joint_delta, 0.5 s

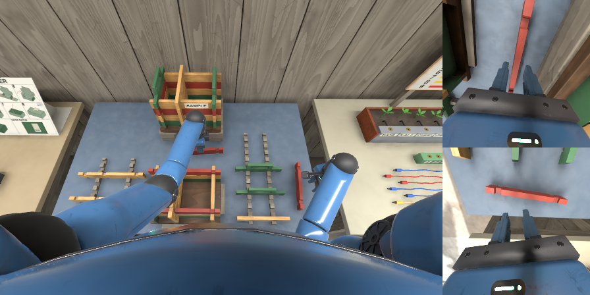R joints 33 -6 107 0 -101 45, 346 -385 120, 0 0 -100, 98 22 0, 29. L joints -14 23 61 0 -84 -73, 553 100 70, 0 0 -100, 100 6 0, 33. Torso joints 800. Base. Head 0 62. Camera 94 0 927, 47 0 -88, 0 -100 0

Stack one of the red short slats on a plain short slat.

R500500500500500500500 L500514432500559500500 B500500500
